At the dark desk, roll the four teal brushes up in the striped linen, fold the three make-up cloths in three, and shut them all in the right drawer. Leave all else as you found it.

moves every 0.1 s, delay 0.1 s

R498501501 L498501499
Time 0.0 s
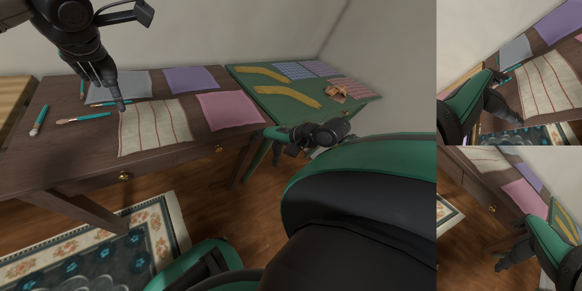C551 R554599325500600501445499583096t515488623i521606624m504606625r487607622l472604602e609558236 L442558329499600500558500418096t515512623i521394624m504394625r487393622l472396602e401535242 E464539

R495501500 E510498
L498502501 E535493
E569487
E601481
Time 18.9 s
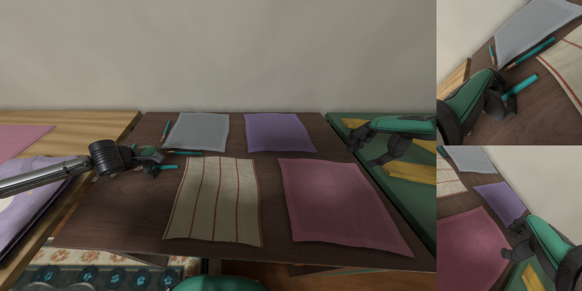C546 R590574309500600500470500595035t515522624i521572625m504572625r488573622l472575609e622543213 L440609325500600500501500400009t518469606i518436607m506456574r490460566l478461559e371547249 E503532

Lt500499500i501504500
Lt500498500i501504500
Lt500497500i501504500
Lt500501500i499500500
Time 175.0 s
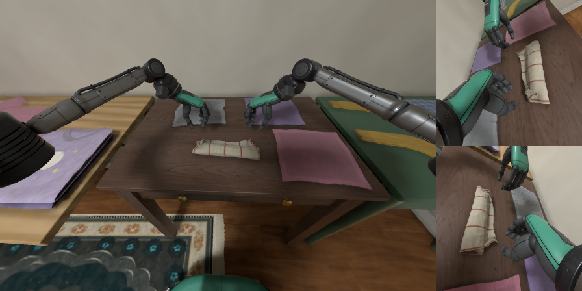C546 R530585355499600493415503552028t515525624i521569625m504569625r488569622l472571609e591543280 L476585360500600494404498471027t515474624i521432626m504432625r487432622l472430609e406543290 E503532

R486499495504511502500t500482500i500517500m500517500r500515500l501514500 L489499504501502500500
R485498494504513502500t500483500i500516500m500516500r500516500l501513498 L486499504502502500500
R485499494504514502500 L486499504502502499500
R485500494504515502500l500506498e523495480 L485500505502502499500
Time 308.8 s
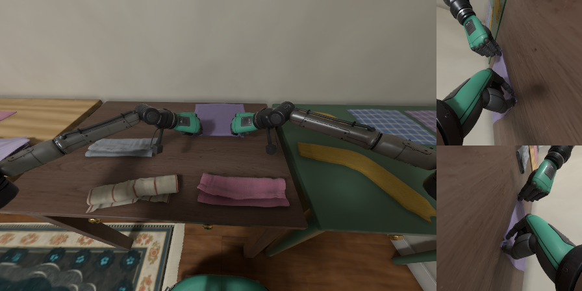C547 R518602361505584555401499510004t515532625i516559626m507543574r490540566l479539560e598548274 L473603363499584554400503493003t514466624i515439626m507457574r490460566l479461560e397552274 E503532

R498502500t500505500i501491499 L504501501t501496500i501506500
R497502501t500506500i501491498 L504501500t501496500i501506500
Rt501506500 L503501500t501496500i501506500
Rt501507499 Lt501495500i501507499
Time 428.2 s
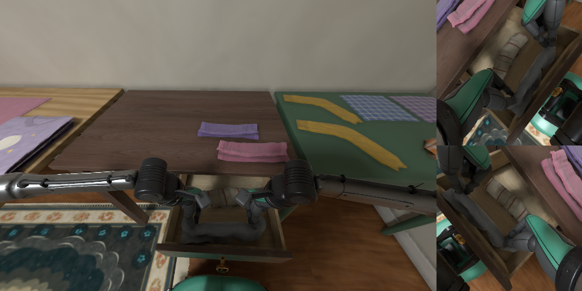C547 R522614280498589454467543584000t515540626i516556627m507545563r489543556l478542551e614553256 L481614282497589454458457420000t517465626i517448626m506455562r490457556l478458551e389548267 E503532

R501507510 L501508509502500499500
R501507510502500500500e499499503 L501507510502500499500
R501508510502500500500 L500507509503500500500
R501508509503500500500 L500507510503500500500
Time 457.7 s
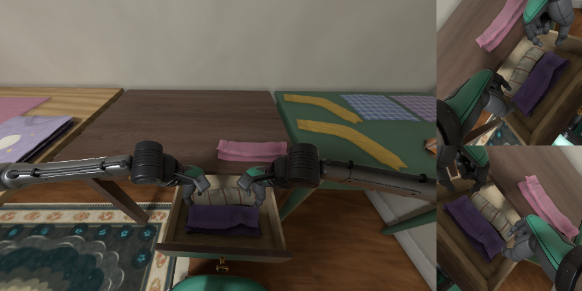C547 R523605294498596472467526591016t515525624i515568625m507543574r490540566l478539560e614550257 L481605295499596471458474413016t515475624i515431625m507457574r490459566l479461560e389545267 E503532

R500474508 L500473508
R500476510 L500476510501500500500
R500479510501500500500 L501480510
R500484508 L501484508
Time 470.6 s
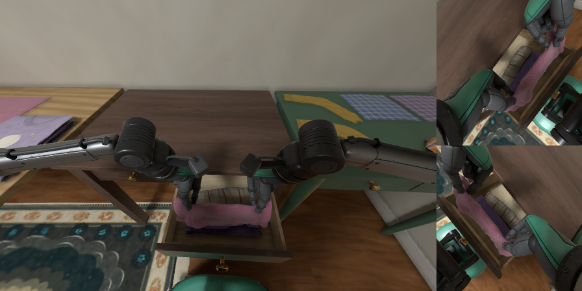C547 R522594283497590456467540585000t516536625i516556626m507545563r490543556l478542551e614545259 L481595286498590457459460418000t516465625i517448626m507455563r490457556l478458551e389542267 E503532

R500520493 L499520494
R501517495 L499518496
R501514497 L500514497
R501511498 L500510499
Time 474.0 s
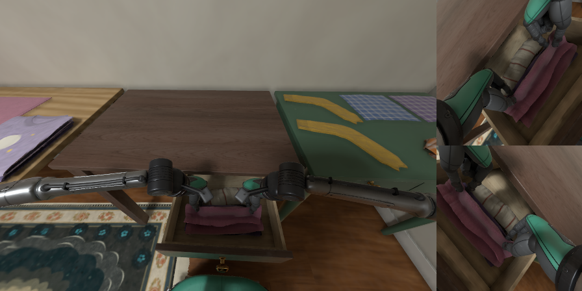C547 R523620293499595469467529590000t516536625i516556626m507545563r490543556l478542551e613555257 L482621295499595469458471414000t516464625i517447626m507455563r490457556l478458551e391553267 E503532

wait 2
R501502500502500500500 L499501501502500500500
R501503501503500500500 L500502502503500500500
R501504501504500500500 L500503502504500500500
R502504501503500500500 L500503502504500500500
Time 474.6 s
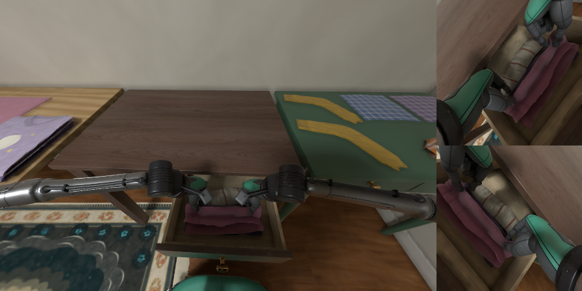C547 R523621293498596471467527590000t516536625i516556626m507545563r490543556l478542551e613555257 L482622296499596471458473413000t516464625i517447626m507455563r490457556l478458551e391554266 E503532

R501503500502500500500
R501501500
hold
hold
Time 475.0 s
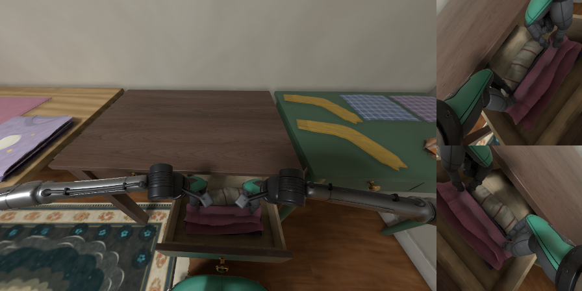C547 R523622294498597474467524591000t516537625i516557626m507545563r490543556l478542551e613556256 L482623297499597474458476412000t516464625i517447626m507455563r490457556l478458551e391554266 E503532

Rt500512496i502488496m500500501r500500501l500500501 Lt500488496i501512496m500500501r500500501l500500501
Rt500502498i501497498m500498503r500499502l500500503 Lt499497498i499501499m500501505r500501504l501501503
Rt499492499i499508499m500497507r500499505l501498507 Lt499508499i498488500m500499507r500502509l501502507
Rt499488500i499512499m499499509r500498505l501498504 Lt500511499i499483499m500501510r500501506l500502504
Rt499488500i499513499m499501507r500499504l500499503 Lt500511500i499482498
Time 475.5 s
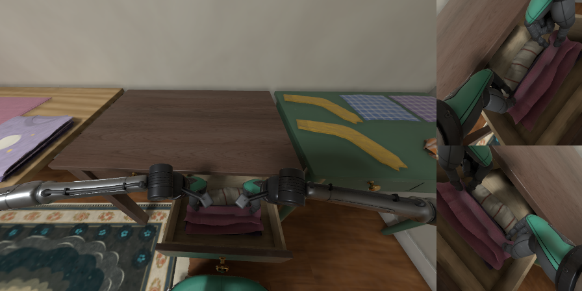C547 R523622294498597474467524591004t516533624i516561625m507542568r490542560l478540555e613556256 L482623297498597474458476412003t515467624i516443626m507456569r490459562l479460556e391554266 E503532

Rt499493500i499508500l500500502 Lt500506500i499490499r500500502l500500502
Rt500498500i500502500m500500502r500500502 Li499497500r500501503
Rm500500501r500500502 Lr500500502
Rr500500502l501500501 Li500501500r500500501l501500502
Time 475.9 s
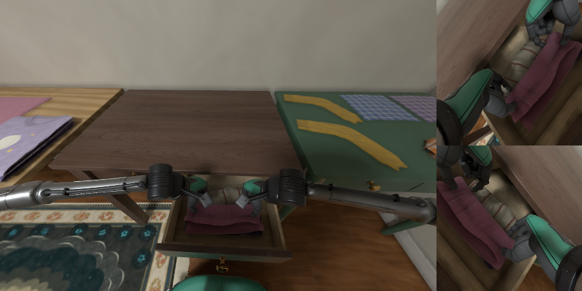C547 R523622294498597474467524591018t515524624i515570625m506543574r490541563l478540558e613556256 L482623297499597474458476412018t515476624i515429625m507457574r490460565l478460558e391554266 E503532

R500499500r500500502
Rl501500501 L500499500
Rr500499501l500499501
Rr500499501
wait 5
R500495499 L500495499e499495501
R500490499 L500490499e499493501
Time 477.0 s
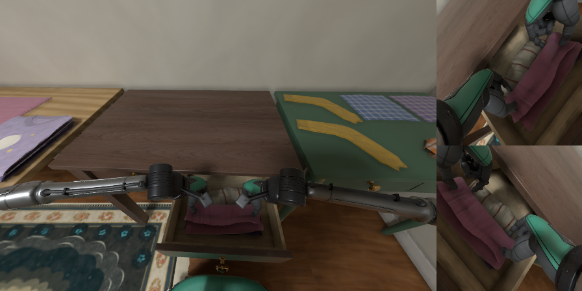C547 R523622294498597474467524591018t515524624i515570625m506543574r490540566l478539559e613556256 L482622297499597474458476412018t515476624i515430625m507457574r490459566l479461559e391554266 E503532

R499484499 L500484499e498492501
R500480499 L500481499
R501477499e503488502 L499478499499500500500
R501475499499500500500 L498475499
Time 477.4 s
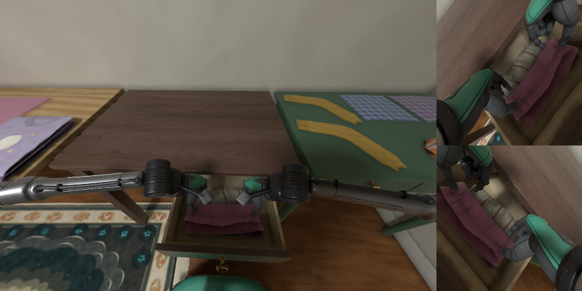C547 R523617293498597474467524591018t515524624i515570625m506543574r490540566l478539559e614554256 L482617296499597474458476412018t515476624i515430625m507457574r490459566l479461559e390551266 E503532

R502475499 L496475499499500500500
R504475499 L495476499
R507477500 L493477501
R509477501 L491478502
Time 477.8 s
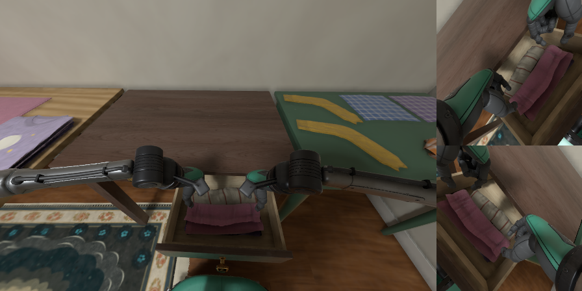C547 R524607293499596473467525591018t515524624i515570625m506543574r490540566l478539559e615549256 L481607296499596473458475412018t515476624i515430625m507457574r490459566l479461559e388547266 E503532

R512479502501500500500 L488479503501500500500
R514479503 L486480505502500500500
R515482503501500500500 L485482505
R515485504501500500500 L485485506501500500500
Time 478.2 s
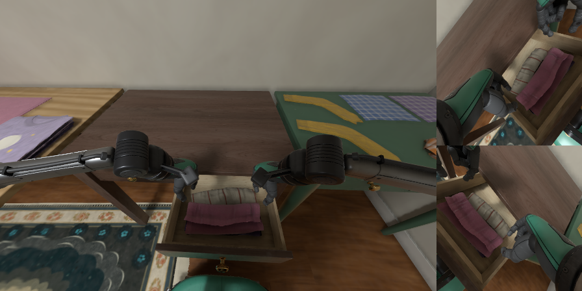C547 R529599294499597475467524591018t515524624i515570625m506543574r490540566l478539559e619545252 L476599297499597475458477412018t515476624i515430625m507457574r490459566l479461559e385543262 E503532

R513489504501500500500 L488489505
R509492503 L491493504
R505496501 L495496502
hold
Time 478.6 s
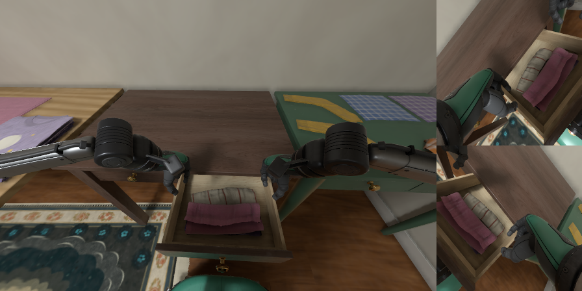C547 R534594295499597476467522592018t515524624i515570625m506543574r490540566l478539559e621542248 L471594299499597476458478412018t515476624i515430625m507457574r490459566l479461559e382541258 E503532

hold
hold
B497502500
B488508500
B475517500
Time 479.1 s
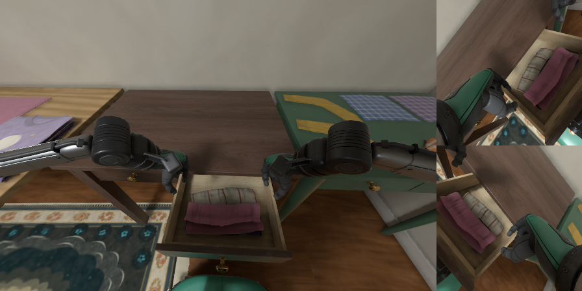C547 R534594295499597476467523592018t515524624i515570625m506543574r490540566l478539559e621542247 L471594299499597475458477412018t515476624i515430625m507457574r490459566l479461559e381541257 E503532

B466523500
B463525500
L499499498501500500500 B467522500
B478515500
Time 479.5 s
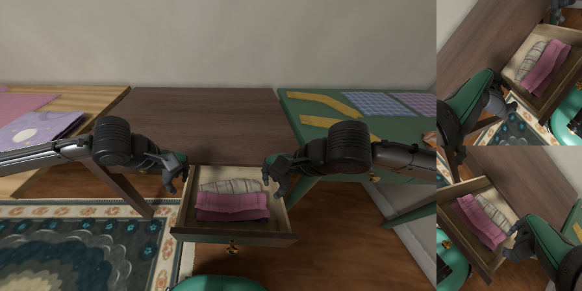C546 R535593296499597476467522592018t515524624i515570625m506543574r490540566l478539559e622542248 L471594300499597476458478412018t515476624i515430625m507457574r490459566l479461559e382541258 E503532

hold
hold
hold
hold
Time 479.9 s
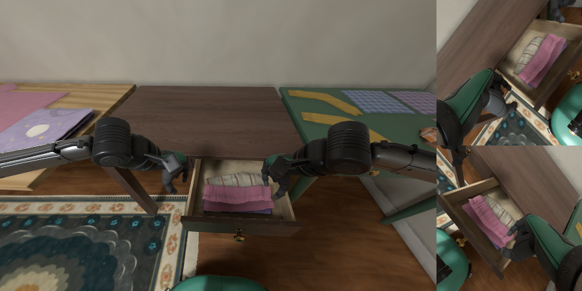C547 R534593296499597476467522592018t515524624i515570625m506543574r490540566l478539559e622542248 L471594300499597476458478412018t515476624i515430625m507457574r490459566l479461559e382541258 E503532

hold
hold
hold
hold
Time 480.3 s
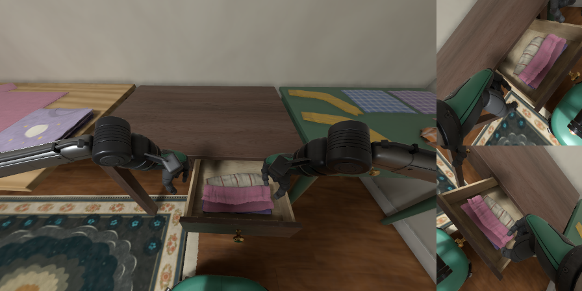C547 R534593296499597476467522592018t515524624i515570625m506543574r490540566l478539559e622542248 L471594300499597476458478412018t515476624i515430625m507457574r490459566l479461559e382541258 E503532

hold
hold
hold
Rt500498500i500502501m500500502
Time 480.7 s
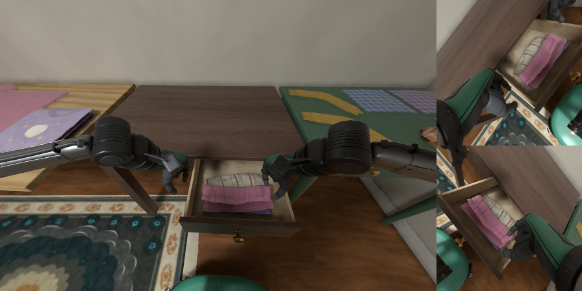C547 R534593295499597476467523592018t515524624i515570625m506543574r490540566l478539559e621542248 L471594300499597476458478412018t515476624i515430625m507457574r490459566l479461559e382541258 E503532

Rt500489502i500513502m499502516
Rt500476501i504525501m498519539
Rt500469499i505526499m498543547
Rt500474497i507522497m500553533
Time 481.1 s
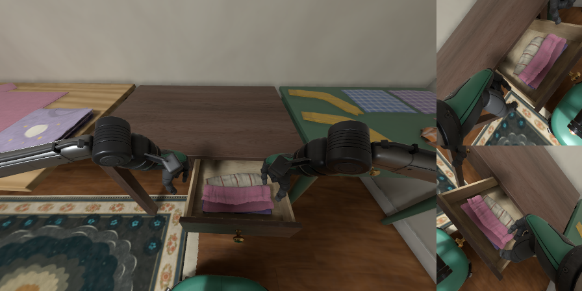C547 R534593295499597476467523592036t515513626i516583627m505545592r490540566l478539559e621542248 L471594300499597476458478412018t515476624i515430625m507457574r490459566l479461559e382541258 E503532

Ri505513498m502541514
Rm502526501
hold
hold
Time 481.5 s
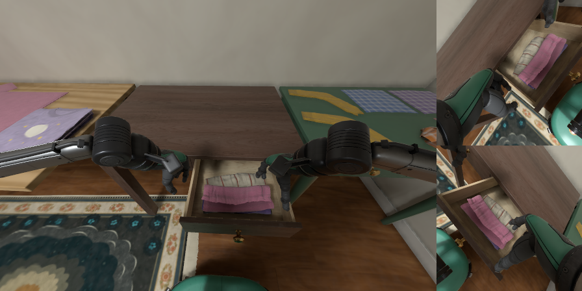C547 R534593295499597476467523592096t515488623i523606624m506601626r490540566l478539559e621542248 L471594300499597476458478412018t515476624i515430625m507457574r490459566l479461559e382541258 E503532

hold
Re499507499
hold
R502500500501499500500t500509501i501495500m500495500e499510497
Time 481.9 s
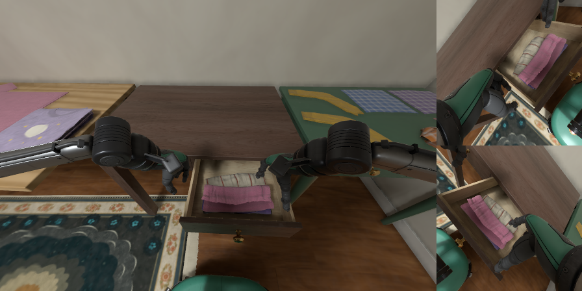C547 R534593296499597476467523592096t515488623i523605625m506607625r490540566l478539559e621543248 L471594300499597476458478412018t515476624i515430625m507457574r490459566l479461560e382541258 E503532

R506500501503497499500
R512500500505495499500t500508501i500494500m500494500
R518499501508493499500t500506500i500494500m500494500
R522500501509491499500t500506500i500493500m500494500
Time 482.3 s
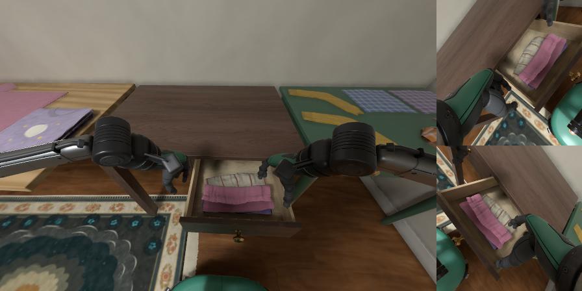C547 R537593296500598479464520591089t515496624i524599625m506602625r490540566l478539559e623544244 L471594299499597476458478412018t515476624i515430625m507457574r490459566l479461559e382541257 E503532

R525500502511490499500t500506500i500494500m500494500
R526500502512489499500t500506500i500494500m500495500
R525501501512488499500t500507500i500493500m500495500
R524502501511488499500t500506500i500493500m500495500
